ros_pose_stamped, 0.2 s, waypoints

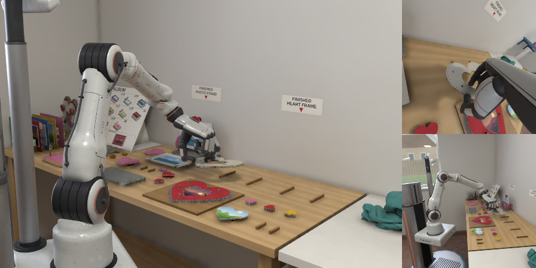R 550 338 847, 5 -3 -100, 91 -42 6, 16, tips 24 39 155, 25 90 157, 9 62 94, -14 59 84, -31 58 76. Base. Camera -134 -1130 1310, 41 89 -21, 91 -42 1
pose: {position: {x: 0.5504, y: 0.3378, z: 0.8472}, orientation: {x: 0.842, y: 0.539, z: 0.015, w: 0.026}}
gripper: {position: 0.0159}
thumb: {thumb_x: 0.0241, thumb_y: 0.0391, thumb_z: 0.1548}
index: {index_x: 0.0247, index_y: 0.0902, index_z: 0.1571}
middle: {middle_x: 0.0089, middle_y: 0.0623, middle_z: 0.0942}
ring: {ring_x: -0.0138, ring_y: 0.0585, ring_z: 0.0842}
little: {little_x: -0.0307, little_y: 0.0579, little_z: 0.0758}
base: {forward: 0.0000, left: 0.0000, turn_left: 0.000}

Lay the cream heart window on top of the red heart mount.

pose: {position: {x: 0.5121, y: 0.3048, z: 0.8468}, orientation: {x: 0.842, y: 0.539, z: 0.017, w: 0.013}}
gripper: {position: 0.0009}
thumb: {thumb_x: 0.0251, thumb_y: 0.0496, thumb_z: 0.1518}
index: {index_x: 0.0267, index_y: 0.0807, index_z: 0.1531}
middle: {middle_x: 0.0089, middle_y: 0.0632, middle_z: 0.0913}
ring: {ring_x: -0.0148, ring_y: 0.0595, ring_z: 0.0813}
little: {little_x: -0.0307, little_y: 0.0589, little_z: 0.0739}
